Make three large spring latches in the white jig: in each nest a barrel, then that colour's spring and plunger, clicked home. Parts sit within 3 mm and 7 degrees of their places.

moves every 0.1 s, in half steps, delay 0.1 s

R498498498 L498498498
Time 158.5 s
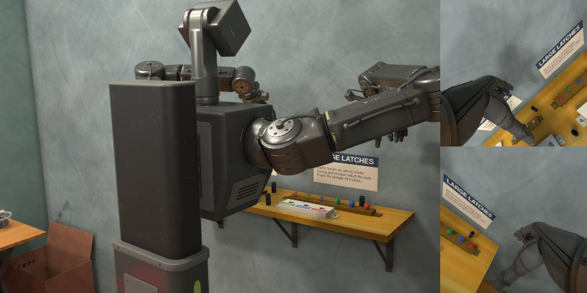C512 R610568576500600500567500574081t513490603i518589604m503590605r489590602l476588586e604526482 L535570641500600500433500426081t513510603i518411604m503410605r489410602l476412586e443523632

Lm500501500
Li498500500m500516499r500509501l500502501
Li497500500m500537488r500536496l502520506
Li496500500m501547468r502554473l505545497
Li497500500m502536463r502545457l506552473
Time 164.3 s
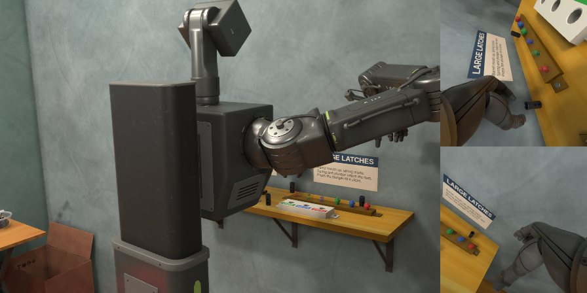C512 R610568576500600500567500574081t513490603i518589604m503590605r489590602l476588586e604525482 L557612654517584552405500530020t513483604i512438605m505464563r491466556l482467550e462540637

hold
hold
hold
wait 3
L498512500t500496500i500504500
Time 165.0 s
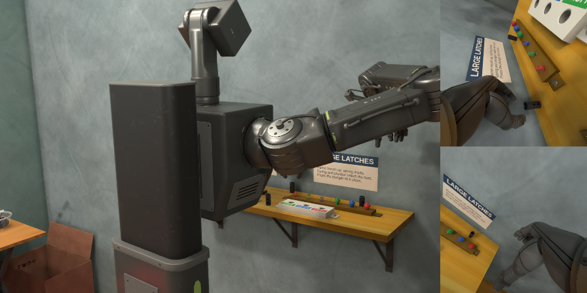C512 R610568576500600500567500574081t513490603i518589604m503590605r489590602l476588586e604526482 L557612654518584552405500532019t513483604i512438605m505464563r491466556l482467550e462540637

L498524500
L498532500
L498532498t500497500i500504500
L498522498502498500500t500497500i500504500
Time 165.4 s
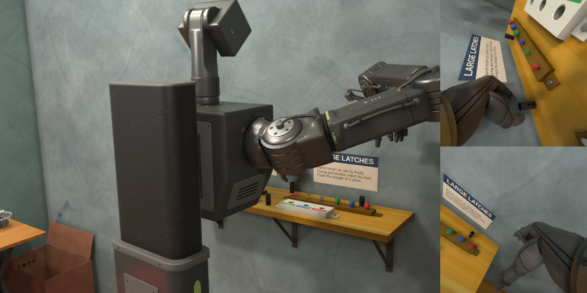C512 R610568576500600500567500574081t513490603i518589604m503590605r489590602l476588586e604526482 L557617654518584551405500532013t513479604i513443605m505464562r491466556l482467550e462543637

L498514498t500497500
Lt499497500i500504500
Lt499497500i500504500
Lt500497500i500504500
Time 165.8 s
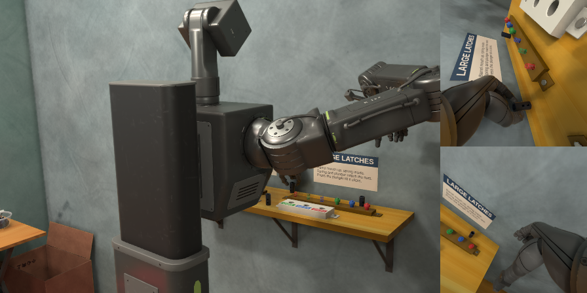C512 R610568576500600500567500574081t513490603i518589604m503590605r489590602l476588586e604526482 L557618654517584552405500531008t512476604i513447605m505464562r491466556l482467550e462546637

Lt500497500i500504500
Lt500501500i500501500
Lt501497499i501504499m500500499r500500499
Lt501492498i501508497m500500498r500500498l501500498
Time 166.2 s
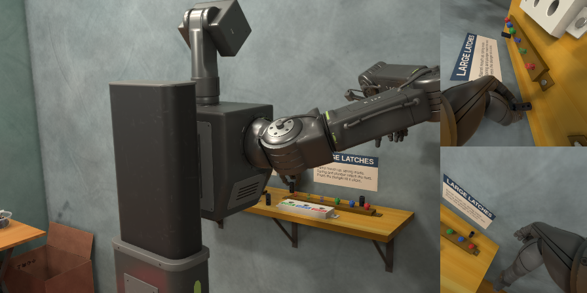C512 R610568576500600500567500574081t513490603i518589604m503590605r489590602l476588586e604526482 L557618654517584552405500531006t513475604i513449605m505464562r491466555l482467550e462546637

Lt501488496i502511496m500500497
Lt501489497r500500498
Lt501488497m500500497r500500498l501500498
Lt501489497r500500498
